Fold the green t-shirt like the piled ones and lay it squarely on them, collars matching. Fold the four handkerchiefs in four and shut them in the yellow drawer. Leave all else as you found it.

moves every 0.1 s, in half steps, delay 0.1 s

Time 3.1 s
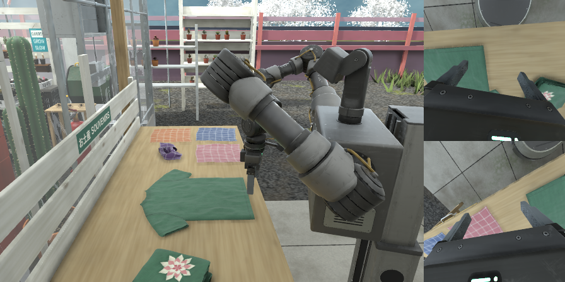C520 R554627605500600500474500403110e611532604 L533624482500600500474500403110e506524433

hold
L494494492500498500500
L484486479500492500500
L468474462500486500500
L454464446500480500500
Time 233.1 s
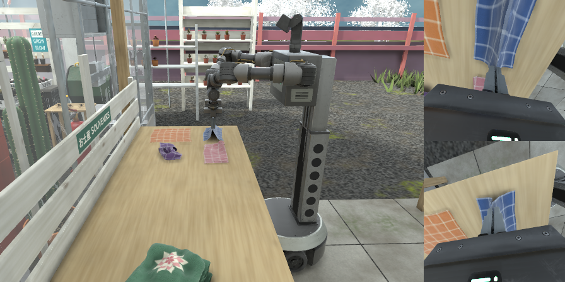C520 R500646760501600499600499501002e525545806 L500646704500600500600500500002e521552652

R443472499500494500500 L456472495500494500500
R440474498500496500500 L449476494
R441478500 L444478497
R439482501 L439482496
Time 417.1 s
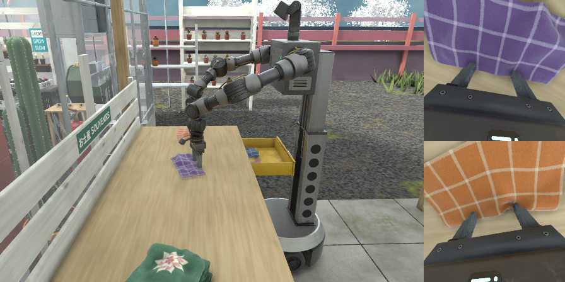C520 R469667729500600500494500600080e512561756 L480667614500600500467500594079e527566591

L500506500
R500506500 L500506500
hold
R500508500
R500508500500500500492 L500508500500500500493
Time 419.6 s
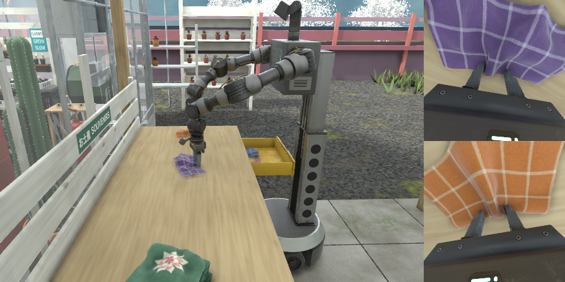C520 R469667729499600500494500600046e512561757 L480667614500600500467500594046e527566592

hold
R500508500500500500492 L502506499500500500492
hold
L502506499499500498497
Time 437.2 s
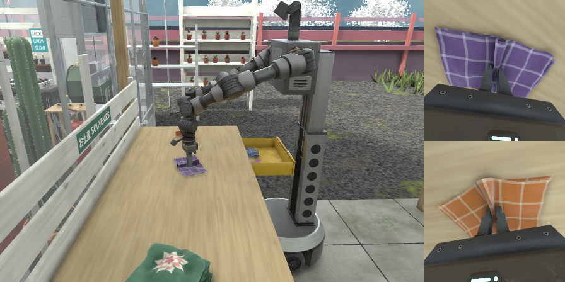C520 R457666727501600500489501599011e520582750 L470667610500600499467501594011e522563604

R500500500500500500495
R500500500500500500495
hold
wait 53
R500498500 L500496500
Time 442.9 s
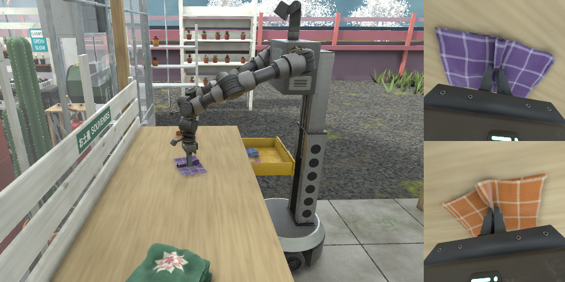C520 R457666727500600499489501599003e520582750 L470667610500600499467501594011e522563604

R500492500 L500490500
R500486500 L500484500
R503482501 L502480499
R504478500 L502478499
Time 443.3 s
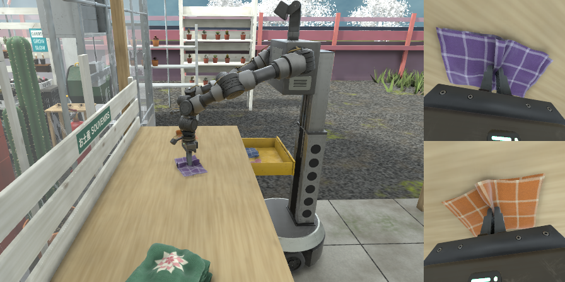C520 R457664727501600500489500599003e521582751 L470664610500600499467501594010e521561602

R503478501 L502476499503500501500
R503478501 L503476501
R502480499 L502478499
R502478499 L501478502
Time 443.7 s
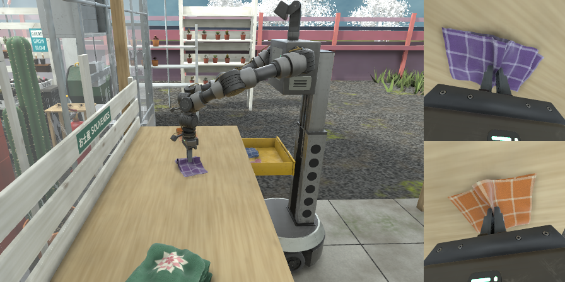C520 R457659727500600500489500599003e521582752 L470660610500600500467500595010e522557598

R503478501502498499500 L502476499
R503480501 L502476499
R502480499501500502500 L500478500
R502482499 L501482502
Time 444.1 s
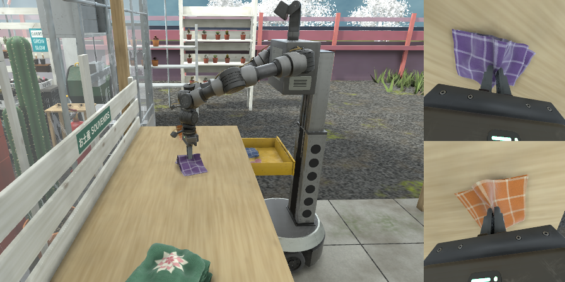C520 R458655727500600500488500599003e520582752 L471655609500600500467500594010e522554596

R503488501 L503488501
hold
L500498500
hold
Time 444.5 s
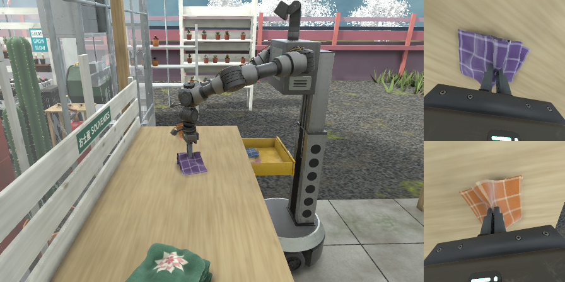C520 R458653727500600500488500599003e520582753 L471653610500600500467500594010e522553595

hold
hold
Re505510498
Re515528493
Re524540489
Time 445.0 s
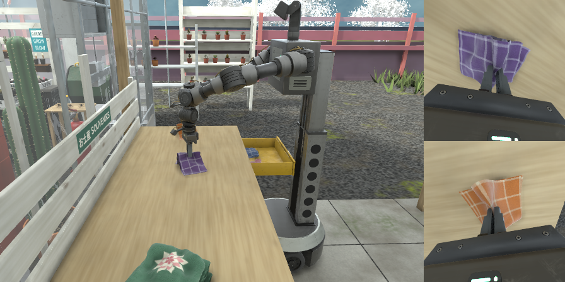C520 R458653727500600500488500599003e522584752 L471653610500600500467500595010e522553595

Re528544485
Re529540482
Re529538481
Re525532482
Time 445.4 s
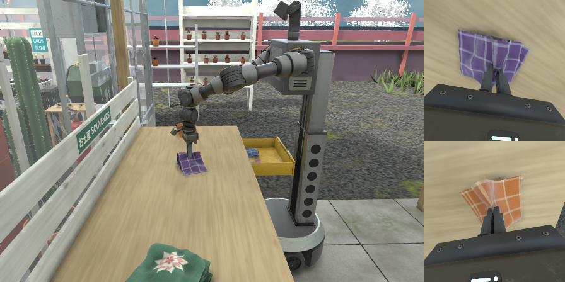C520 R458653727500600500488500599003e527592749 L471653610500600500467500594010e522553595

R500496500e519526485 L502494499
R502486499e512514488 L502484499
R502472499500500500500e506506489 L503470501
R504458500 L502456504
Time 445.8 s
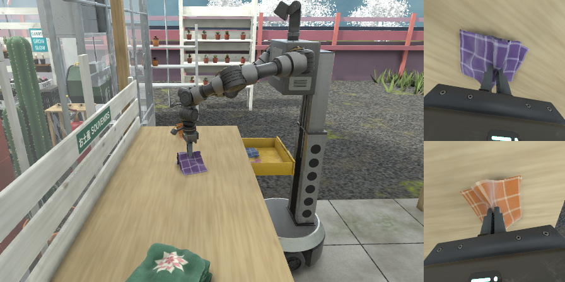C520 R458652727500600500488500599003e530596747 L471651609500600500467500594010e522550593

R507452501 L502446505
R508452503 L503444512500504500500
R508458503500502500500 L505448522499508498500
R507466501500504500500 L505460535499510498500
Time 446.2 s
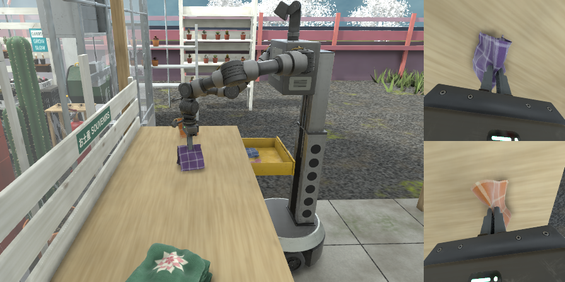C520 R459642728500600500488500599003e531597743 L471641611500600500469500595010e522543591

R508476503 L503468545500512500500
R507482506501504497500 L504476553500512500500
R506486504 L505482555500512500500
R504488505500504500500 L504492557500512500500
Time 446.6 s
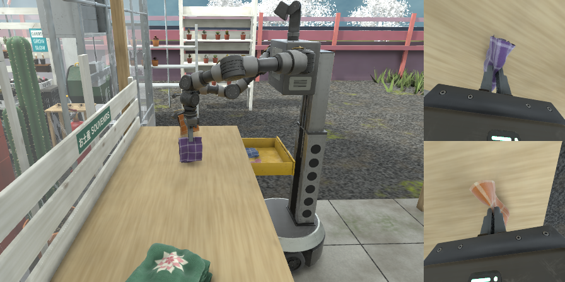C520 R461637728501600500491500600003e532597741 L472634621500600500477500597010e521540595

R504490505 L504498557500512500500
R504492505500502500500 L502500558500512500500
R503494503500502500500 L502500558500512500500
R502496505 L502500558500512500500
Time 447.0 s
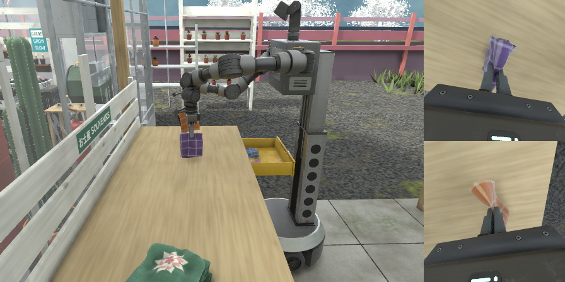C520 R462635729500600500493500600003e533597740 L473634633500600500486500599010e518540602

R502496505500502500500 L502500558500512500500
R502496505500502500500 L502500558500510500500
R502498504500502500500 L500500555500510500500
R501500502500502500500 L502498543500508500500
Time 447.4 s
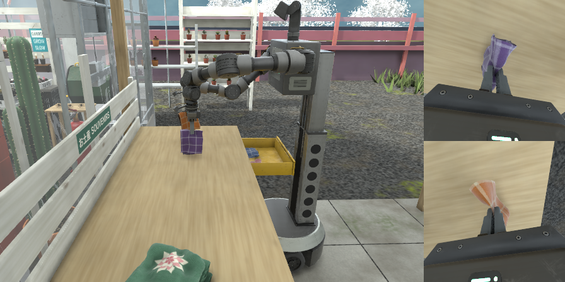C520 R462635730500600500494500600003e533598740 L473634644500600500493500600009e516540611

R501500502 L501498528
L499498513
hold
L500500500
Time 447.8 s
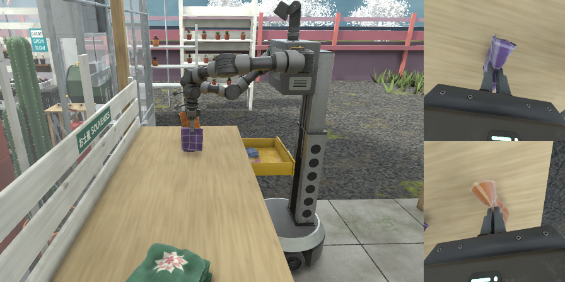C520 R462635730500600500495500600003e533598740 L473634650500600500496500600009e515540614

hold
L502500499500500500495
hold
hold
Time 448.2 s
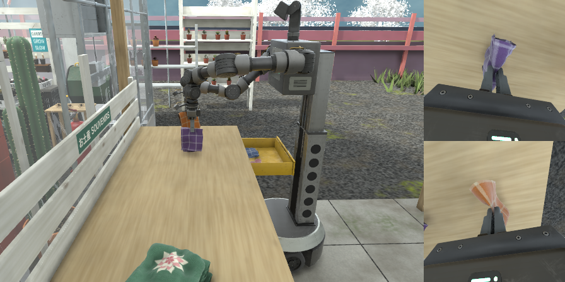C520 R462635730500600500495500600003e533598740 L473634649500600500496500600007e516540614

hold
hold
hold
hold
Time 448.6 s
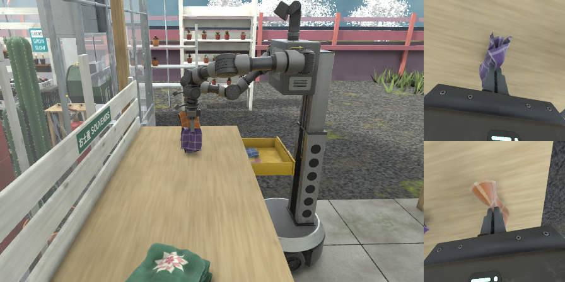C520 R462635730500600500495500600003e533598740 L473634649500600500496500600003e516540614

B499500500
B493500500
B485500500
B475500500
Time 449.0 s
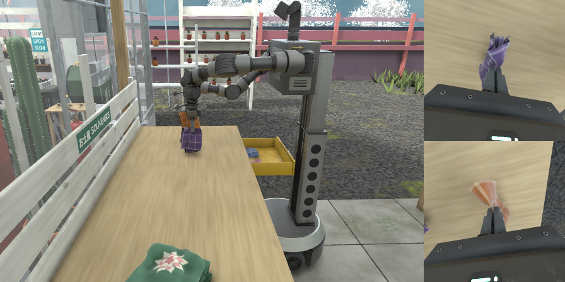C520 R463635730501600500495500600003e536598740 L474634649501600500496500600003e519540614

B466500499
B458500499
B452500499
B445500499
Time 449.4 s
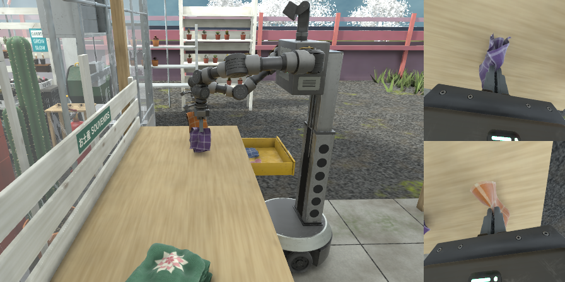C520 R479635731500600500495500600003e554598741 L490634650500600500496500600003e536540615

R502498499 B440500499
B435500499
B432500499
B431500499
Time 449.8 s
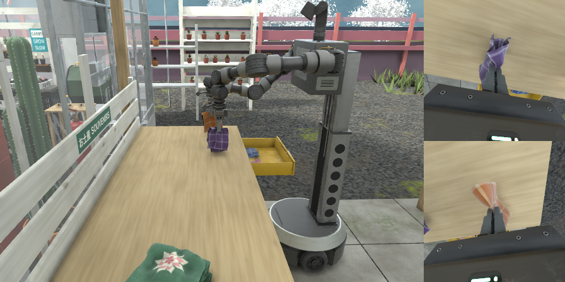C520 R506635733500600500495500600003e581598742 L517634652500600500497500600003e563540616

B430500499
B431500499
B432500499
B436500499
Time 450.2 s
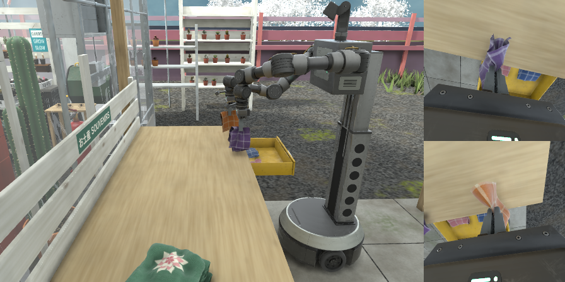C520 R537635734500600500495500600003e611598744 L547634653500600500497500600003e593540617

B441500499
B446500499
B452500499
B460500499
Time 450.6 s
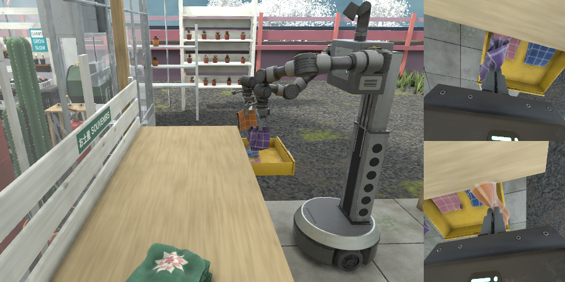C520 R562634736500600500496500600003e635598745 L572634655500600500497500600003e617540619

B469500500
B477500500
B485500500
hold
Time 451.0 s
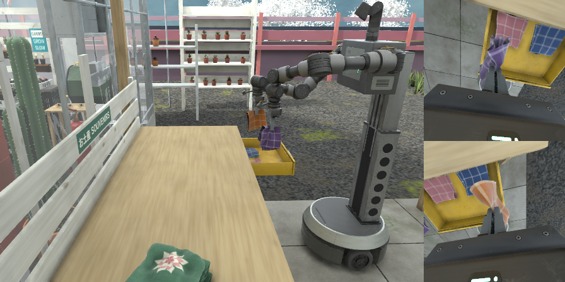C520 R575634736500600500496500600003e646598745 L585633655500600500497500600003e627540619

hold
hold
hold
hold
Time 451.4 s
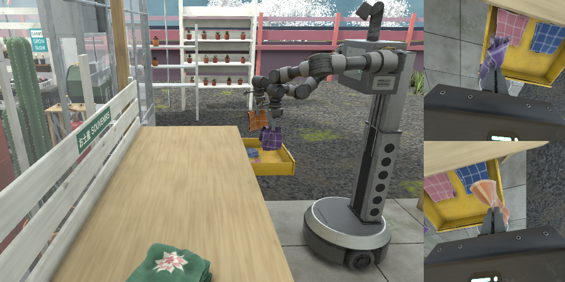C520 R575635736500600500496500600003e646598745 L585634655500600500497500600003e627540619

hold
hold
hold
L502506510500496500500
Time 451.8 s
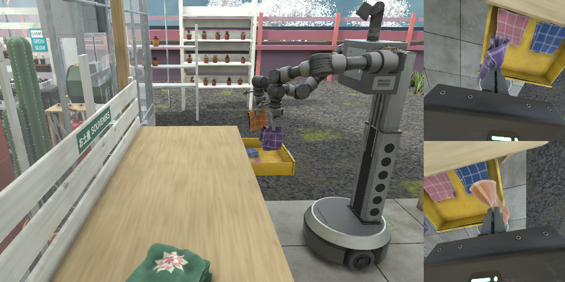C520 R575634736500600500496500600003e646598745 L585634655500600500497500600003e627540619

L507512521500494500500
L511520534500490500500
L512526541500488500500
L514530546500488500500
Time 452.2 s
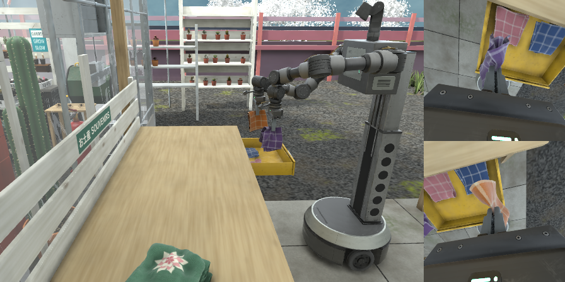C520 R575634736500600500496500600003e646598745 L586637660500600500492500600003e627544623

L514530546501490502500
L516530545501490502500
L515530544500490500500
L514530546500492500500
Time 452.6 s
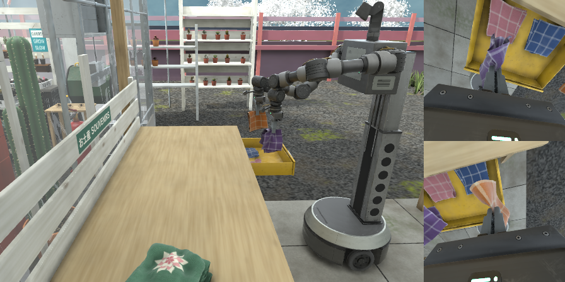C520 R575635736500600500496500600003e646598745 L589643670500600500484500599003e627549630

L514532546500492500500
L514532546500492500500
L514532546500492500500
L513530544501492502500
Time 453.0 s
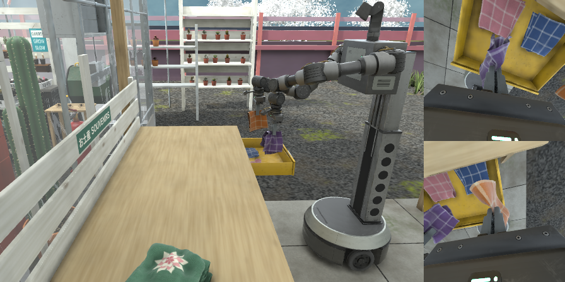C520 R575635736500600500496500600003e646598745 L592650679500600500478500598003e628555639

L513532544501492502500
L511530545500494500500
L510530546500496500500
L504528549500496500500
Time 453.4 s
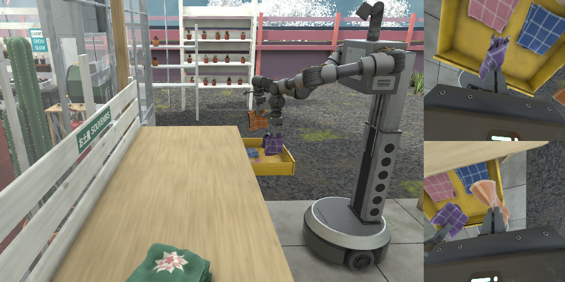C520 R575635736500600500496500600003e646598745 L595656689500600500474500596003e631560649

L503532547500496500500
L501534541500494500500
L501538532501494502500
L499540507
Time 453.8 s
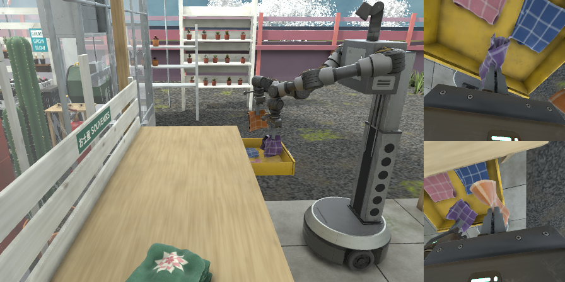C520 R575635736500600500496500600003e646598745 L595663698500600500470500595003e636566663

L499538478503500501500
L500530456506500499500
L499518448509500500500
L500514445512500501500
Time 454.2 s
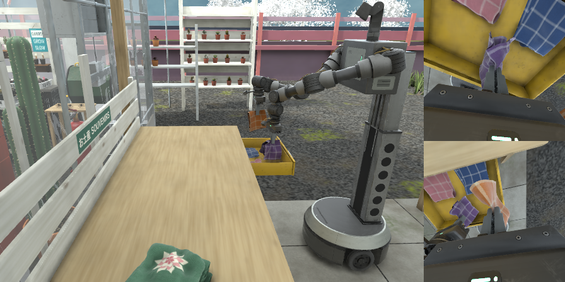C520 R575635737500600500496500600003e646598745 L595670693500600503470497595003e635570654

L501514449513500501500
L502518451515500500500
L504522455518500501500
L502526455520500500500
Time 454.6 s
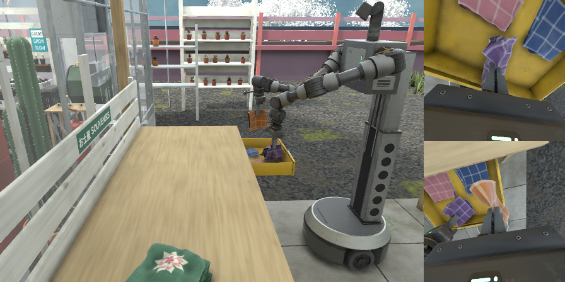C520 R575635736500600500496500600003e646598745 L595674683499599512470488595003e633572635

L502528455520500500500
L503530457522500501500
L504530459522500501500
L502530460524500500500
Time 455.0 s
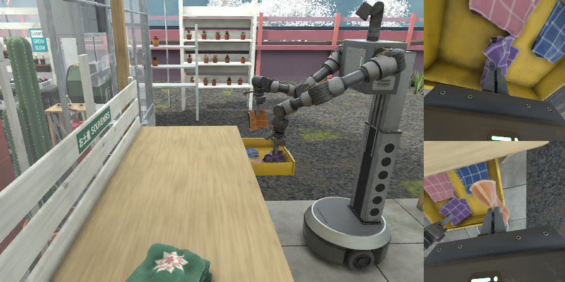C520 R575635736500600500496500600003e646598745 L596680674499596527470474592003e636577621

L502532460524500500500
L502534460524500500500
L502532464522500501500
L502526471518498501500
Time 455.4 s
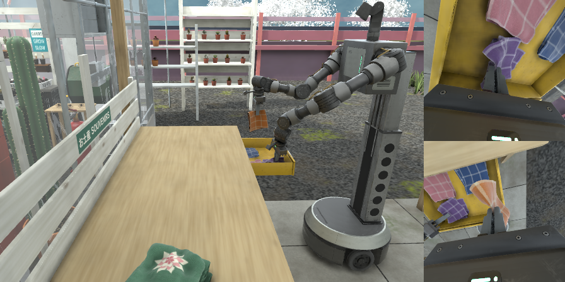C520 R575635736500600500496500600003e646598745 L596686666499590543470459586003e641584613

L502518479513500501500
L501510487507500501500
hold
L500500500
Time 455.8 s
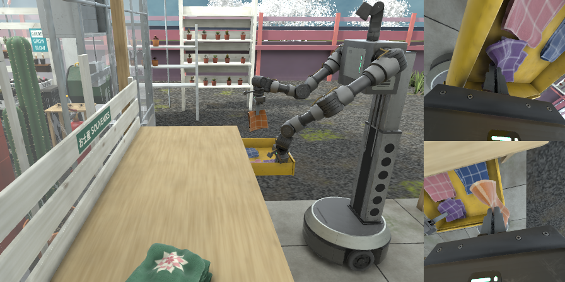C520 R575635736500600500496500600003e646598745 L597690662498587550470452582003e643587612

hold
hold
L498500501502500499515
hold
L499500503
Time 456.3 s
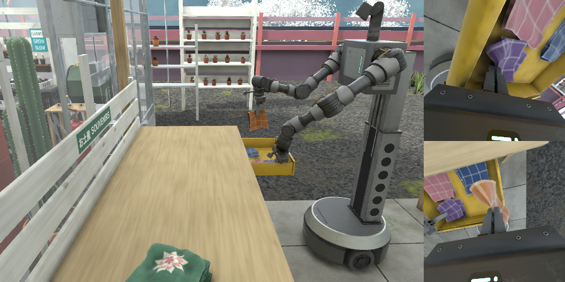C520 R575635736500600500496500600003e646598745 L596690662498586550470452582006e643587612

L500498500
L499496494498500501500
L501490487496500500500
L501478482489500500500
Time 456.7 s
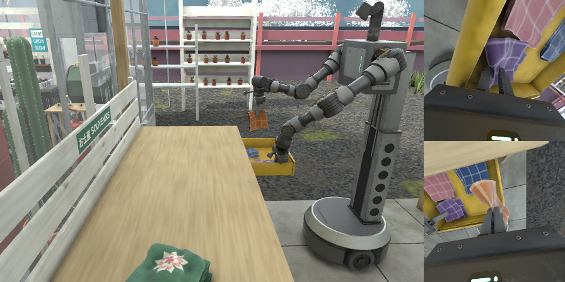C520 R575635736500600500496500600003e646598745 L596689661498587550470452583018e643586611

L502466479485500500500
L501458482484500498500
L501458488487500499500
L499456494487504501500
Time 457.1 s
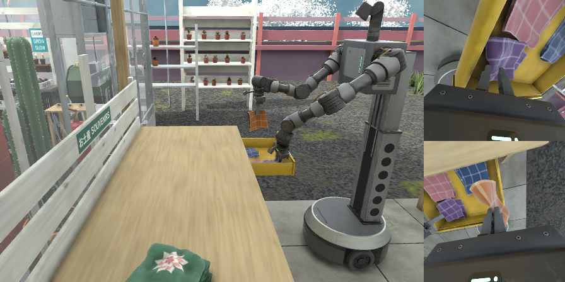C520 R575635736500600500496500600003e646598745 L596682657499591541470461587018e641579605

L499456498486510502500e480454496
L497456499486514502500
L498458501486514504500
L498462501485514505500
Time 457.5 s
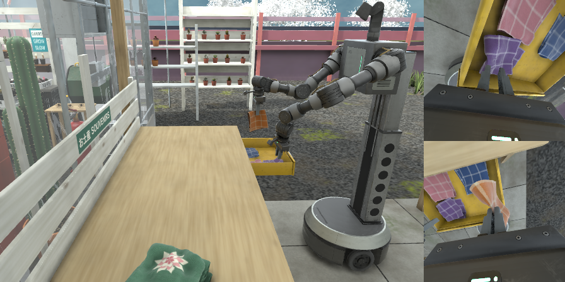C520 R575635736500600500496500600003e646598745 L596673657499595532477469592018e637570604

L496464502484514503500
L495466502484516503500
L495470504484514503500
L496482502487508501500
